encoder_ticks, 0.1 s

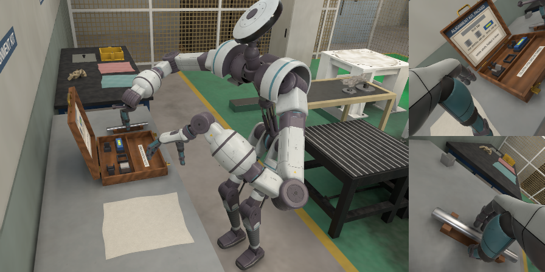R joints 52 76 -47 112 45 -105 133, 528 -582 35, -1 0 -100, -19 -98 0, 46, tips 22 25 153, 30 91 154, 5 91 154. L joints 56 38 -37 132 42 -79 21, 595 46 176, 14 -10 -98, -76 63 -18, 119, tips 22 14 152, 30 -130 154, 6 -130 154. Torso joints 479. Base. Camera 1146 1071 950, -51 -70 -49, -82 57 4
2643,2915,1508,3326,2564,853,3557,46,22,25,153,30,91,154,5,91,154,2686,2481,1631,3549,2531,1151,2286,119,22,14,152,30,-130,154,6,-130,154,479,0,0,2048

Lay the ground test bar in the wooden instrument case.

2643,2915,1508,3327,2564,854,3558,40,22,29,153,30,87,154,5,86,154,2686,2481,1631,3549,2531,1151,2286,119,22,14,152,30,-130,154,6,-130,154,479,0,0,2048
